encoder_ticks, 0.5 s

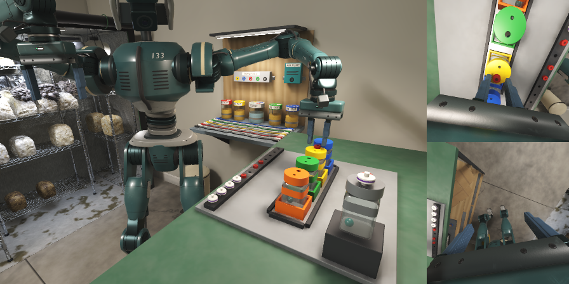R joints 114 37 -88 106 -67 100 -108, 398 -124 316, 0 0 -100, 0 -100 0, 110. L joints 42 109 -56 103 -78 74 -37, 291 564 146, 1 0 -100, -55 -84 0, 29. Torso joints 441. Base. Camera 973 294 390, -94 -6 -34, -5 100 -3
3348,2464,1047,3250,1291,3187,816,110,2525,3293,1408,3218,1159,2892,1629,29,441,0,0,2048

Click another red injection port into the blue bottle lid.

3348,2463,1046,3250,1291,3187,816,110,2536,3409,1338,3446,1150,2794,1744,32,440,0,0,2048
